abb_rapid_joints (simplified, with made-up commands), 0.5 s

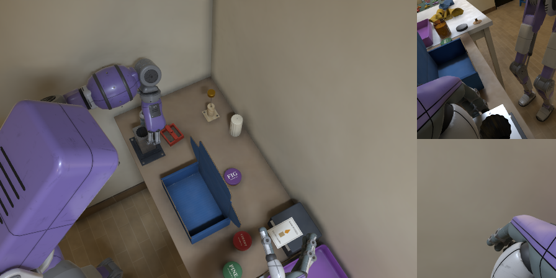R joints 8 23 29 139 -134 52 -79, 452 -287 385, 73 68 9, 67 -68 -30, 96, tips 15 -12 123, 21 106 124, 4 106 125, -13 107 122. L joints 66 37 -43 65 81 -103 -83, 456 264 106, -18 23 -96, 29 94 17, 51, tips 14 -14 124, 23 -80 125, 6 -81 125, -10 -43 56. Torso joints 488. Base. Camera 196 -296 1177, 33 33 -89, 73 -68 1
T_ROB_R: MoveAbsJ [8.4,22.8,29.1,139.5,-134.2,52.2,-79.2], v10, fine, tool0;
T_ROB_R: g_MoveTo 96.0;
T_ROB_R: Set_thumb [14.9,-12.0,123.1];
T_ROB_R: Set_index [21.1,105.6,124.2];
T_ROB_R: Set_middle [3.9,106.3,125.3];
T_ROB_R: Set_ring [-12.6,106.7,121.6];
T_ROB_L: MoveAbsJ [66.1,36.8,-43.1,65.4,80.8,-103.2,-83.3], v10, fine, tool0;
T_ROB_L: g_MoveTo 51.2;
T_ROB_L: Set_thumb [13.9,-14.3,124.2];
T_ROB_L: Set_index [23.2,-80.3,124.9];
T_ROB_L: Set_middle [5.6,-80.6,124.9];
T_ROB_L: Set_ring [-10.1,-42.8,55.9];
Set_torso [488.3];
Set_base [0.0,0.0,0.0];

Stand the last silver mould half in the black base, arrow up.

T_ROB_L: MoveAbsJ [66.2,36.9,-43.0,65.7,80.9,-103.4,-83.0], v10, fine, tool0;
T_ROB_L: g_MoveTo 53.8;
T_ROB_L: Set_thumb [14.9,-13.0,124.2];
T_ROB_L: Set_index [23.6,-81.4,125.1];
T_ROB_L: Set_middle [5.8,-81.6,124.9];
T_ROB_L: Set_ring [-10.1,-42.9,55.8];
Set_base [0.0,-0.2,0.0];
